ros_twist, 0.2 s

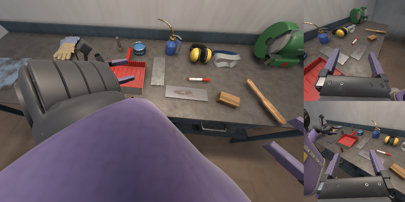R 258 -82 326, 13 98 -12, 99 -13 2, 68. L 162 303 240, 96 -27 -11, -28 -96 -7, 68. Camera 64 48 508, 29 35 -89, 77 -64 0

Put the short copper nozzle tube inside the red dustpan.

right_twist: {linear: {x: 0.000, y: 0.000, z: 0.000}, angular: {x: 0.00, y: 0.00, z: 0.00}}
right_gripper: {position: 0.068}
left_twist: {linear: {x: -0.039, y: 0.005, z: -0.109}, angular: {x: 0.07, y: 0.48, z: 0.08}}
left_gripper: {position: 0.068}
